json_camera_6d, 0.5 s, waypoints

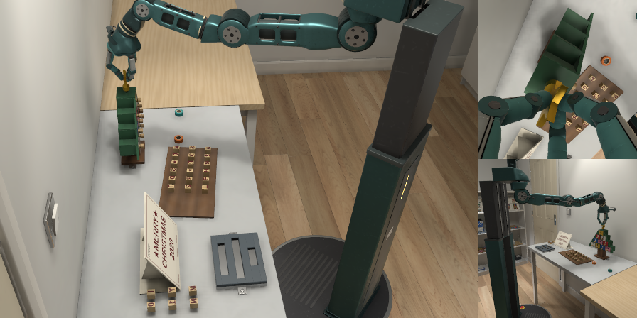R -352 -261 1701, -6 75 65, 99 -3 12, 2, tips 0 -15 151, 5 3 152, -5 3 151. Base. Camera 1228, 4 -76 -64
{"arm": {"position": [-0.352, -0.261, 1.701], "rotation": [-0.116, -0.656, 0.746, 0.992, -0.034, 0.124], "gripper": 0.002, "thumb": [0.000, -0.015, 0.151], "index": [0.005, 0.003, 0.152], "middle": [-0.005, 0.003, 0.151]}, "base": [0.000, 0.000, 0.000]}

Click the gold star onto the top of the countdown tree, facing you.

{"arm": {"position": [-0.353, -0.252, 1.709], "rotation": [-0.116, -0.656, 0.746, 0.992, -0.034, 0.124], "gripper": 0.030, "thumb": [0.000, 0.009, 0.136], "index": [-0.027, -0.016, 0.121], "middle": [0.025, -0.014, 0.122]}, "base": [-0.001, 0.000, 0.000]}
